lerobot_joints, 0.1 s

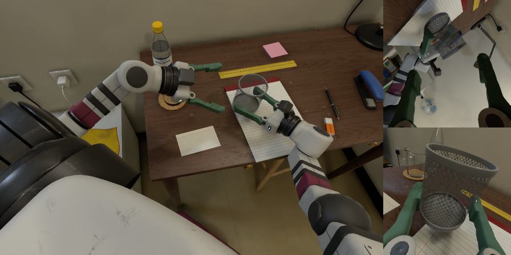R joints 43 -8 17 -82 62 -123, 525 119 86, 19 98 -12, 98 -19 -1, 78. L joints -2 40 111 -98 48 116, 438 188 180, 66 -64 -39, 75 56 34, 100. Torso joints 733. Camera 105 38 604, 41 28 -87, 57 -82 0
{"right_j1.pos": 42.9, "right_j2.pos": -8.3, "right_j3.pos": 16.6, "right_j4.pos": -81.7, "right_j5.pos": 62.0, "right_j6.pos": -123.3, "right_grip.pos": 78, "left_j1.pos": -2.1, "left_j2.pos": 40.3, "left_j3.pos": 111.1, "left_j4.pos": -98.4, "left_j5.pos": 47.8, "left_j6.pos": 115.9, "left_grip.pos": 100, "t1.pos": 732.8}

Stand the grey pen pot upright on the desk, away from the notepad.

{"right_j1.pos": 42.9, "right_j2.pos": -8.3, "right_j3.pos": 16.7, "right_j4.pos": -81.7, "right_j5.pos": 62.0, "right_j6.pos": -123.3, "right_grip.pos": 60, "left_j1.pos": -0.6, "left_j2.pos": 40.0, "left_j3.pos": 111.1, "left_j4.pos": -101.7, "left_j5.pos": 49.4, "left_j6.pos": 127.8, "left_grip.pos": 100, "t1.pos": 732.8}
